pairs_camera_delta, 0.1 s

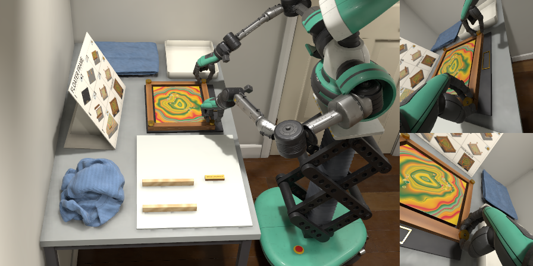R 18 -234 2280, -6 78 63, -99 -10 3, 16, tips 13 31 124, 24 61 125, 5 62 125, -10 42 56, -22 42 51. L 53 -50 2056, -7 77 63, 63 52 -57, 14, tips 20 -33 124, 24 -60 125, 5 -63 125, -10 -43 56, -22 -41 51. Base. Camera 1300, 7 -77 -63

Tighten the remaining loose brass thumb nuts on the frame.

R: position x=+0 y=-1 z=-1 rotation rx=-0.3 ry=+3.0 rz=+2.4 grip=-15 thumb thumb_x=+8 thumb_y=+23 thumb_z=-8 index index_x=-3 index_y=-12 index_z=-4 middle middle_x=+0 middle_y=-12 middle_z=-6 ring ring_x=+0 ring_y=+1 ring_z=-1 little little_x=+0 little_y=+0 little_z=+0 | L: position x=-1 y=+0 z=-1 rotation rx=-0.2 ry=+2.4 rz=+2.6 grip=-13 thumb thumb_x=-10 thumb_y=-23 thumb_z=-10 index index_x=-2 index_y=+10 index_z=-3 middle middle_x=+0 middle_y=+11 middle_z=-5 ring ring_x=+0 ring_y=-1 ring_z=+0 little little_x=+0 little_y=+0 little_z=+0 | base forward=+0 left=+0 turn_left=+0.0
